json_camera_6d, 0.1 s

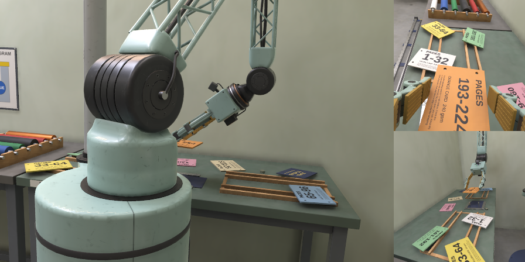R -59 20 1116, -77 52 37, 35 -14 93, 104. Base. Camera 369, 5 -98 -17
{"arm": {"position": [-0.059, 0.020, 1.116], "rotation": [-0.536, -0.841, 0.081, 0.354, -0.137, 0.925], "gripper": 0.104}, "base": [0.000, 0.000, 0.000]}

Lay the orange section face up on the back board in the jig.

{"arm": {"position": [-0.059, 0.020, 1.116], "rotation": [-0.532, -0.843, 0.080, 0.357, -0.138, 0.924], "gripper": 0.094}, "base": [0.035, -0.024, 0.086]}
